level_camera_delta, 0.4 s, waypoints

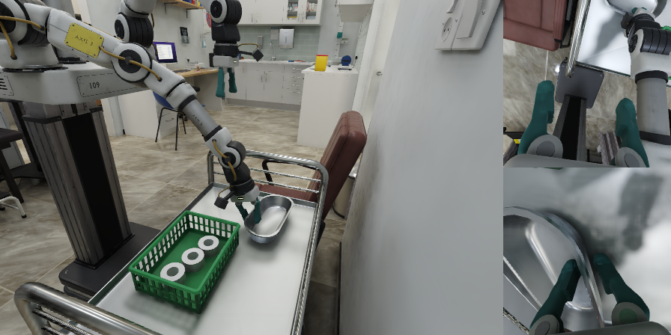R 13 437 571, 29 95 -14, -86 32 39, 16. L -67 111 727, 0 100 0, -33 0 -94, 72. Camera 1129, 1 44 90, 100 -3 0

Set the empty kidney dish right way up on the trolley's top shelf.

R487418504500500500500 L500500500500500500500
